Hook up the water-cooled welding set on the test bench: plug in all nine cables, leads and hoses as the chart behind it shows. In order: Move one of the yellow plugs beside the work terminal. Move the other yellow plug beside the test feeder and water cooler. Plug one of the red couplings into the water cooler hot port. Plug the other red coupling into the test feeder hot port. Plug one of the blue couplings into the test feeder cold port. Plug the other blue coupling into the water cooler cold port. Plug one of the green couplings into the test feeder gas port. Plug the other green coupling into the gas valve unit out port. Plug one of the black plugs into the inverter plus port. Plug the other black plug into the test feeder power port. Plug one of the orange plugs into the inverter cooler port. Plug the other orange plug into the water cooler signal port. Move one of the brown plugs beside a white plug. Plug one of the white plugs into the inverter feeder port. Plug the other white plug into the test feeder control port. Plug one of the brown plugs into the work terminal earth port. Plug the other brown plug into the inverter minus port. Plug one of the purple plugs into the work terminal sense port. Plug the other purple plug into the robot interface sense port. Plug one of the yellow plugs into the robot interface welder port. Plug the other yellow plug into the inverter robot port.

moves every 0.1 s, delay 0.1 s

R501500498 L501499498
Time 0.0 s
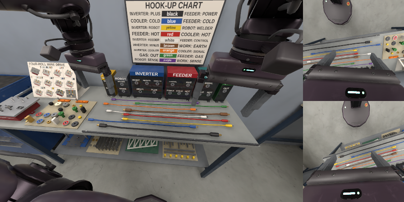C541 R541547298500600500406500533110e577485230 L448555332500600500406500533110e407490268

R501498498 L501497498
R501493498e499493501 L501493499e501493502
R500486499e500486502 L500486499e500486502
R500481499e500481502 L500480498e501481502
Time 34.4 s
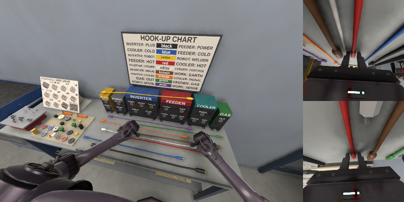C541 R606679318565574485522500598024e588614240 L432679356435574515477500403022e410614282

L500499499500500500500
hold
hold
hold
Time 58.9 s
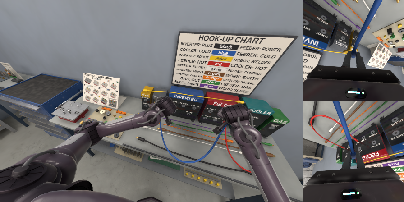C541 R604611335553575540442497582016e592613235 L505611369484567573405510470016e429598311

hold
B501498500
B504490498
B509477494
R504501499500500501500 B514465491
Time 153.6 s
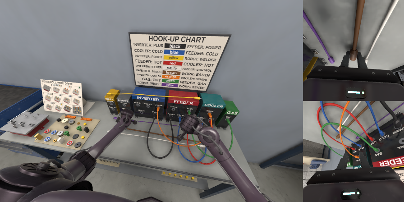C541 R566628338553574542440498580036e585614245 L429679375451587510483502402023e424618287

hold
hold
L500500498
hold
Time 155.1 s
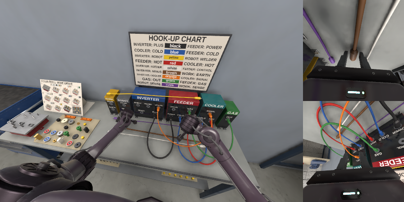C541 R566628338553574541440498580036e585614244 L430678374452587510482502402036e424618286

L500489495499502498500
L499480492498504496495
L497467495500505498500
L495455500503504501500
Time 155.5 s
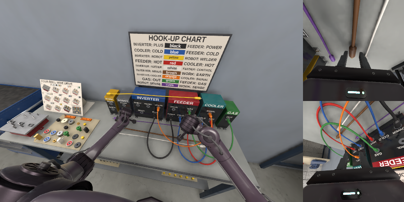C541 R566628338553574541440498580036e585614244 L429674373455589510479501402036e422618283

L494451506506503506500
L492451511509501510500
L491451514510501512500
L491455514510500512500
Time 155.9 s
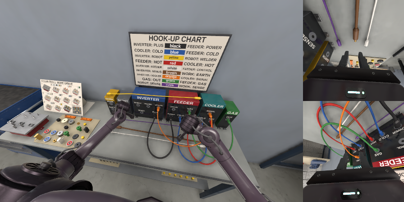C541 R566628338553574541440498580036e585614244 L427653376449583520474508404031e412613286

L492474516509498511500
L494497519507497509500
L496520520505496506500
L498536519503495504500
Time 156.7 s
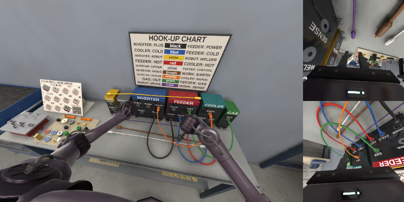C541 R566628338553574541440498580036e585614244 L422660393429565526483519403031e419605301

L501515504
L501505500500500500500
L501500498
hold
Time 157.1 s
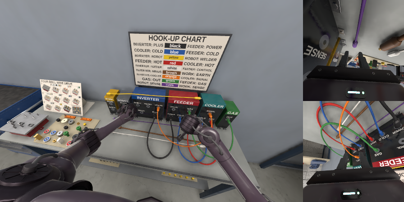C541 R566628337553574541440498580036e585614244 L422668396427564525485520403031e427605304

hold
hold
L495505503496502493495
L489511506493503488500
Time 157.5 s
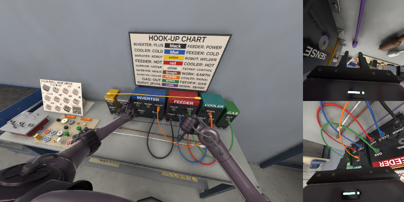C541 R566628338553574541440498580036e585614244 L422668396428565525485520403031e427605304

L489516503496502491500
L493518500499501497500
L497515499
L501509499
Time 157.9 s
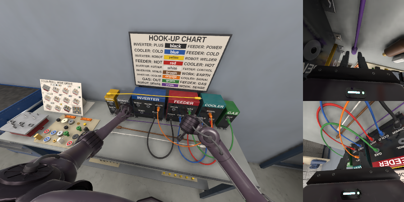C541 R566627338553574541440498580036e585614244 L417676398436574522484515402026e429607303

hold
L500499498
L500498498500500500474
hold
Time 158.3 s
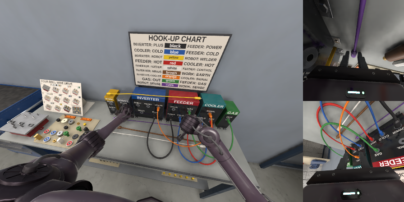C541 R566628338553574541440498580036e585614244 L417678398436573522484515402026e431607303

hold
hold
hold
L500499498
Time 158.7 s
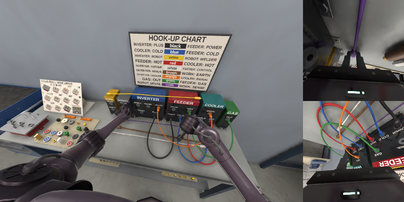C541 R566628338553574541440498580036e585614244 L417678398436574522484515402017e431607304

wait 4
L500499497
hold
hold
hold
L502488497
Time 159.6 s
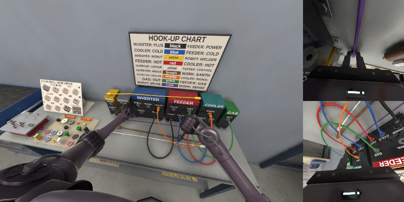C541 R566628338553574541440498580036e585614244 L417678398436574522484515402017e431607303

L505480496
L511486496501501500500
L518498495
L514508496500501500500
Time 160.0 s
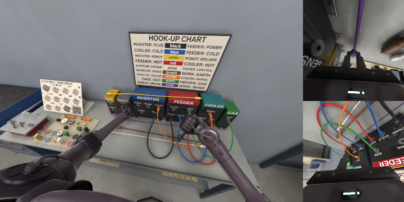C541 R566627338553574542440498580036e585614244 L421674397436574523483516403017e428608302

L506513498
L501509499
hold
hold
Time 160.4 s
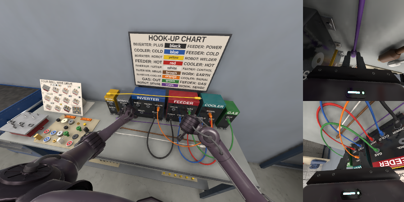C541 R566628338553574541440498580036e585614244 L423678397436574523483516403017e431608302

hold
L501499498500500500514
L501499498
hold
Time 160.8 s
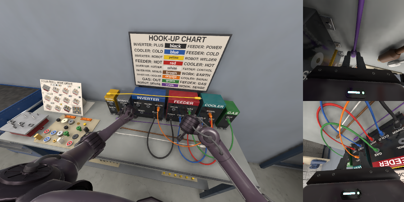C541 R566628338553574541440498580036e585614244 L424678397437574523482516403017e431608302

hold
L500496497
L499484493501500501500
R499499499500500500495 L498471486501501501500
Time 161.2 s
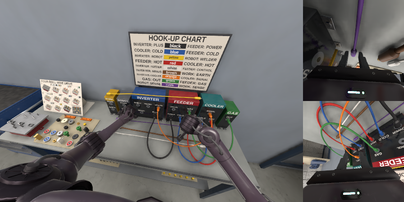C541 R566628338553574541440498580036e585614244 L423677396436574523482516403031e431608302

R490499501501499501500 L496462479500502501500
R480499504502498501500 L495458473500504501500
R470499507502497501500 L494458469499505501500
R465499509502496502500 L493459466499506501500
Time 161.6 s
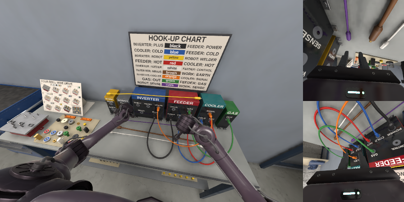C541 R560627340551574544438496579031e583614246 L422660387437573527477516404031e416609295

R463500510502495503500 L493460466499506501500
R462500510502495502500 L493461466498506501500e472494475
R462499511502495502500 L494463464498507500500e476495472
R463499510502495503500 L494471465497506501500
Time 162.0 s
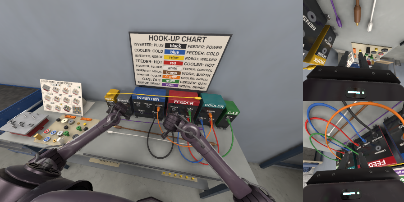C541 R541628346545574550432492573031e576612256 L418641370440573533465514407031e397605280

R473499507501498502500 L498501475495499501500
R485499505500501500500 L503532486494492501500
R493500504499502500500 L506548494493490501500
R496500503499502500500 L506549498493490501500
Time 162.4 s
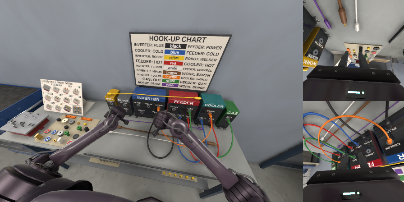C541 R532627349544574551432491573031e572610261 L419648363438574525470507405031e397605279

R498500500499502499500 L506543497495492501500
R498499498 L505533496496494501500
R499498498 L502518496
hold
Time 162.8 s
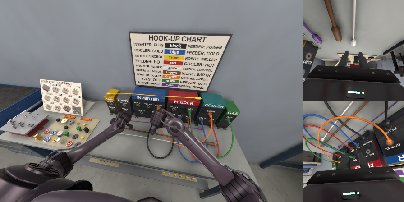C541 R531628349546575548434492574031e569609262 L420666362434575511481498402031e405610282

L501499498
hold
hold
hold
L501499500
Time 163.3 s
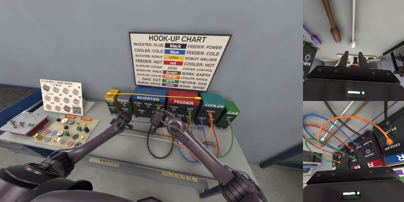C541 R531628350546575548434492574031e569609263 L420666362435575511481498402031e406611282

R500499498
hold
hold
hold
L493510501501497500495
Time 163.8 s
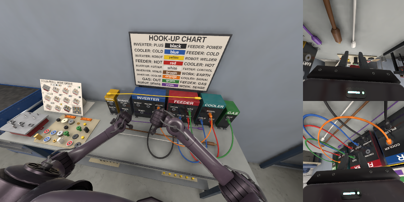C541 R531627350546575549434492574031e569609263 L421666362435575511481498402031e406611283

L487520503502494500500
L489522502
L493520501501498501500
L497515499
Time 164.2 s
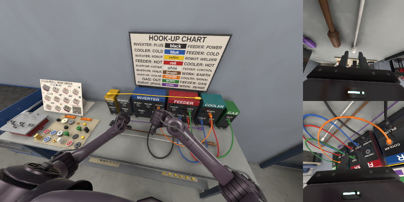C541 R531627350546575549434492574031e569609263 L416675364434575509487500401027e409612283

L500509499
L501504498
hold
hold
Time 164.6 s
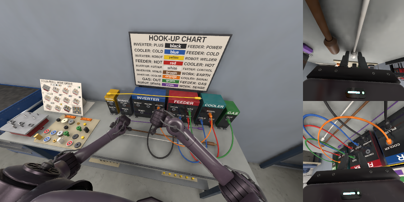C541 R531627349546575549434492574031e569609263 L415679364433574509487500401026e411613283

L500499499500500499474
hold
hold
hold
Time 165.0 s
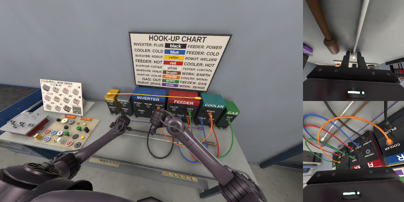C541 R531627350546575549434492574031e569609263 L415679364434575508487500401018e411614282

hold
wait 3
L499484497503503502500
R500500499500500501500 L497468496506505504500
R499499499 L495457494508507505500
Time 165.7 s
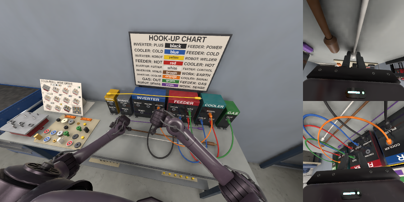C541 R531628349546575548434492574031e569609263 L415676363433574511485502401018e408612282

R498499499 L495451492509508506500
R497499499500500501500 L494449492510507507500
R497499500501501502500 L492448494510506507500
R497500500502503503500 L490448495510505506500
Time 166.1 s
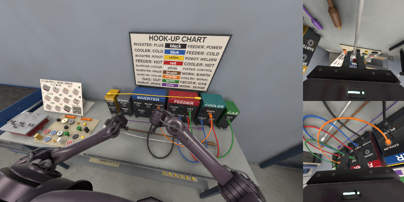C541 R530627350545575548434491574031e568609263 L413656361430565529473514405018e393599281

R496500500502504503500 L489448496510504506500
R496499500502504503500 L488448495510503506500
R496499500502505503500 L488448495511503506500
R496499500502505503500 L488447495511503506500
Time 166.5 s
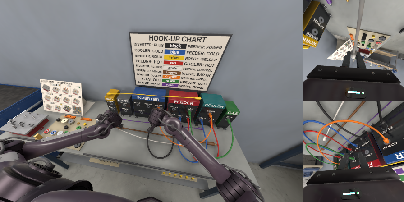C541 R528628351544576548438487578031e567609264 L408633359427553544465526410018e381581281

R496499500502504503500 L489448495510503506500
R496499499502503503500 L491455496509503506500
R497499499502503503500 L493465496507502505500
L496480497
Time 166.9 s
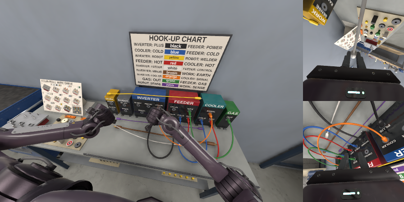C541 R526628351544576547444482581031e566608265 L403611358426539555458536417018e376559281

L499493498
hold
hold
hold
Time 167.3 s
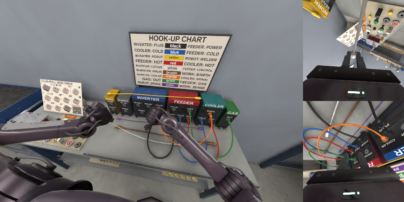C541 R525628351543577547446480582031e565608265 L402606358426536556456538418018e376554281

hold
L500499497
R501499498
hold
hold
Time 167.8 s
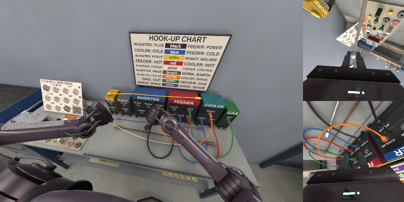C541 R525628351543577547446480582031e565608265 L402606358426536556456538418018e376554281

hold
B499504499
B498511498
B496519498
B495527497
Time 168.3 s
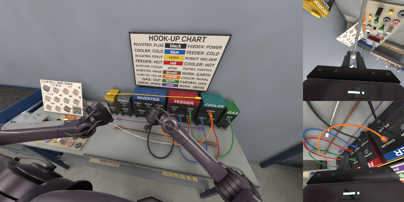C541 R525628351543577547446480582031e564608266 L401606358426536556456538418018e374554281

B494534496
B492540495
B491545494
L501499498501501500500 B491548493
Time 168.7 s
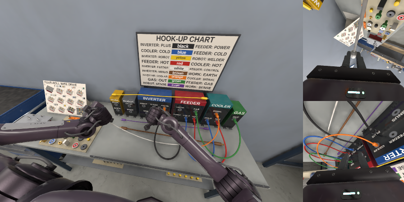C541 R525628351543577547446480582031e565608265 L401606358426536556456538418018e375553281

R501499498 B491551493
B490553493
L500498499 B490553493
B490552493
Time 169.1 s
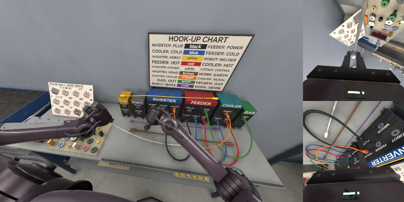C541 R525627351543577547446480582031e565608265 L402607358426536557456538419018e375553281

B490551493
B491548493
B492544494
B493539495
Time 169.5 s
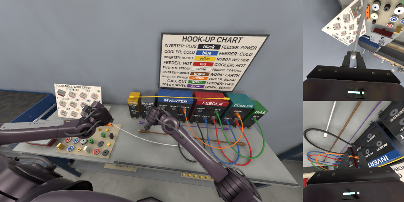C541 R526627351544577547446480582031e566608265 L402606358426536557456538419018e376553281

B493533496
B495526497
B497518497
B498510498
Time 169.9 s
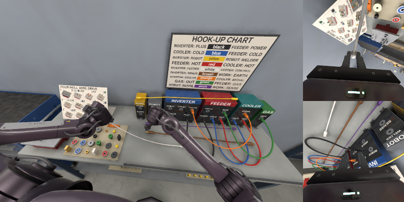C541 R526627351544577547446480582031e566608265 L403606357426536557456538419018e376553281

hold
hold
hold
hold
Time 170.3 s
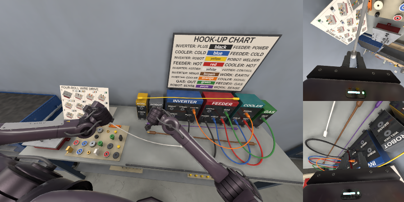C541 R526628351543577547446480582031e566608265 L402606357426536557456538419018e376553281

hold
hold
hold
hold
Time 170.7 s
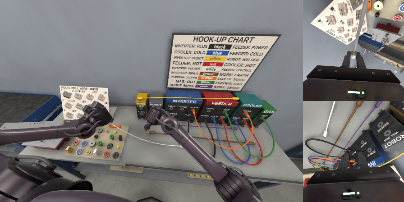C541 R525627351544577547446480582031e566608265 L402606358426536557456538419018e376553281

hold
hold
hold
R512502493501503502500 L500497499502500501500
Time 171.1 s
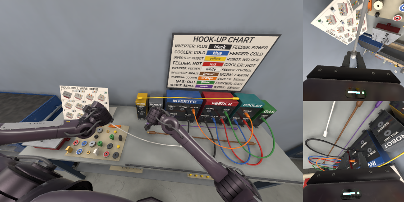C541 R525627351543577547446480582031e565608265 L402606358426536557456538419018e375553281

R526505487501507504500 L500494499504499502500
R537508483502510505500 L501490499505498502500
R541512481502512506500 L501489499506498502500
R537521483500513505500 L501490500506498502500
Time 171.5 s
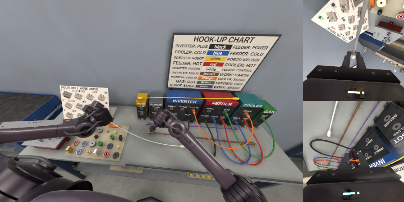C541 R535630347544578545455476586031e572611259 L402604358424531558456541420018e376552281

R528529486498514503500 L500492500505499501500
R517536491495515500500 L499495500504499499500
R508541495492514497500 L500497499502499498500
R503544497491514496500 L501497499501499498500
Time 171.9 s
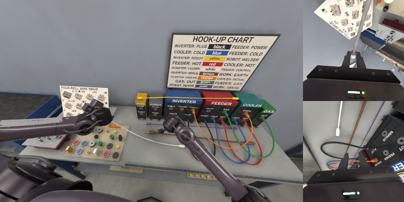C541 R547643341548581532476477594031e576614253 L401601359423526558457547423018e375551282

R501545497492514497500 L502496499501500498500
R500539497493511498500 L502496498501500498500
R500530497494508498500 L502497497501500498500
R500516497497505499500
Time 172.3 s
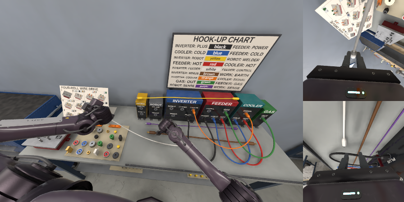C541 R548664340558581508496492600031e565613259 L402600358423528558460550423018e376550281

R500504498
hold
hold
R504504493499504497495
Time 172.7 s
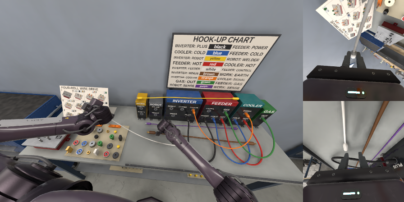C541 R548667340558581505499494600031e564613260 L402600358424528558460550423018e376550281

R507509486497508494500
R507511484496509494500
R507512485496509494500
R507515490
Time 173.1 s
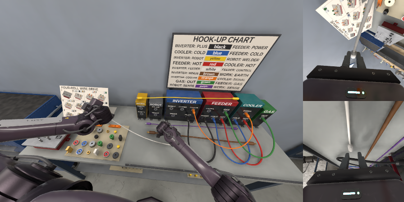C541 R551671335564576495510498599026e563612261 L402600358424528558460550423018e376550281

R507517496499502499500
R505516498
R502511499
hold
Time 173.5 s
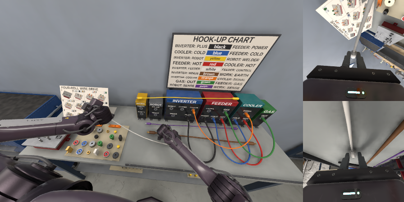C541 R553678333566575491514500599026e560612262 L402600358424528558460550423018e376550281

R500500498
R500499498501500500474
hold
hold
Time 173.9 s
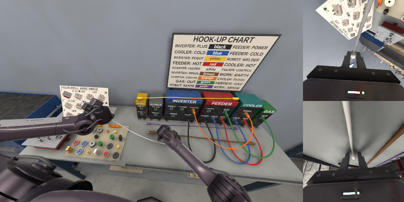C541 R553679333566575491514499599026e559612262 L402600358424528558460550423018e376550281

hold
hold
hold
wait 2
R501486501502495502500 L503499498498501500500
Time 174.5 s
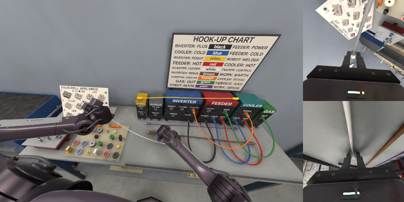C541 R553679333566575491514499599018e559612262 L402600358424528558460550423018e376550281

R500471504504491504500 L506500498495503500500
R500461504505488506500 L508500497494504500500
R499455506506486506500 L509501497493505499500
R499452507506485506500 L509501497492505499500
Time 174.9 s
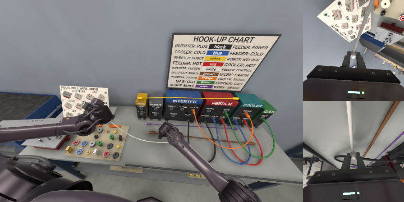C541 R552665335561579506499493600018e568614257 L404601358427533559456544421018e376551281

R498452507506485506500e513503489 L509501498492505500500
R498453507507486507500 L510502498492506500500
R500454507506486506500 L513502498492506499500
R508459505504486503500 L522502499492507499500
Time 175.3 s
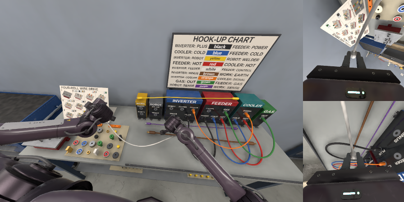C541 R551644339549583527477482596018e575615252 L409602358432541561450534421018e376554281

R517466504501488500500 L533503500493510500500
R523474503499490498500 L544505502494512500500
R527479502498491496500 L551506503495513499500
R530481501497491494500 L554506504495513498500
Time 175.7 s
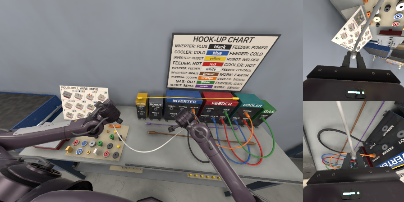C541 R560629342543582537458482589018e578616248 L428604359444549567436525428018e379571284

R531482501496491494500 L554506503495514498500
R530482501496491495500 L554505503495514498500
R529481501497491495500 L554505502495514499500
R529482502497491494500 L554506502495513499500
